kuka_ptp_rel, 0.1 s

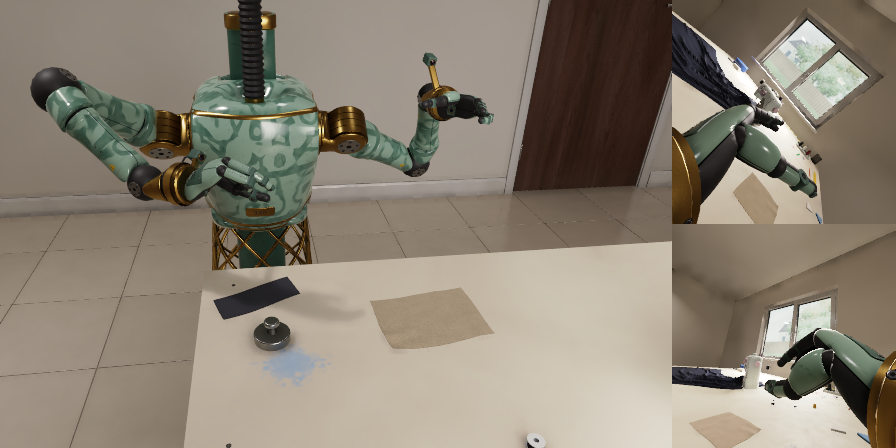R joints 137 37 33 122 -65 46 33, 412 8 182, 19 91 -36, 64 17 75, 14, tips 13 19 104, 13 55 105, 5 36 63. L joints 143 134 100 143 90 55 -73, 288 330 261, 79 -60 12, -60 -80 2, 81, tips 13 10 103, 18 -89 104, 3 -89 105. Torso joints 482. Camera 1127 -3 505, -87 14 -47, 15 99 2

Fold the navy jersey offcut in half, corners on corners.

R: PTP_REL {A1 0.29, A2 -1.55, A3 -0.98, A4 -3.65, A5 -9.73, A6 -1.23, A7 5.31}
R: GRIP(6.3)
R: SET_thumb({thumb_x 0.0, thumb_y 5.0, thumb_z -1.4})
R: SET_index({index_x 0.2, index_y -6.3, index_z -1.5})
